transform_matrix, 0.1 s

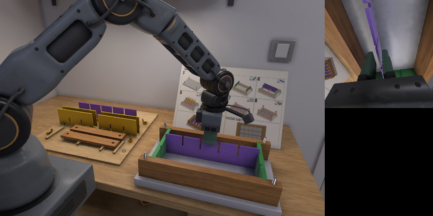R 412 -371 107, 0 0 -100, -100 0 0, 16. Base. Camera -201 -400 463, 88 27 -39, 30 -96 1
matrix: -0.001 -1.000 0.001 0.412 -1.000 0.001 -0.002 -0.371 0.002 -0.001 -1.000 0.107; gripper: 0.016
base: 0.000 0.000 0.000

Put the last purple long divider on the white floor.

matrix: -0.001 -1.000 0.000 0.421 -1.000 0.001 -0.001 -0.350 0.001 0.000 -1.000 0.142
